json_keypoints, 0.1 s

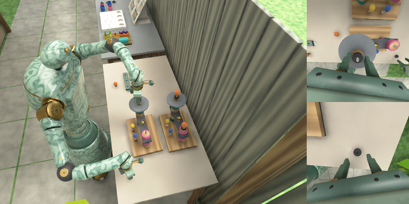R 470 -431 75, 0 0 -100, 53 -85 0, 52. L 521 -46 302, 0 0 -100, 4 -100 0, 40. Base. Camera 625 -856 1309, -1 62 -79, 100 2 0
{"right": {"points": [470.1, -431.7, 195.4, 451.4, -400.9, 75.4, 489.3, -461.7, 75.3]}, "left": {"points": [520.9, -45.4, 421.6, 522.3, -75.6, 301.7, 520.0, -16.0, 301.5]}, "base": [0.0, 0.0, 0.000]}

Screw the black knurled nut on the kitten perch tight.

{"right": {"points": [469.7, -431.2, 195.2, 450.9, -400.4, 75.3, 488.8, -461.2, 75.2]}, "left": {"points": [520.4, -44.8, 422.1, 535.5, -70.9, 302.2, 505.9, -19.1, 302.0]}, "base": [0.0, -0.1, 0.000]}
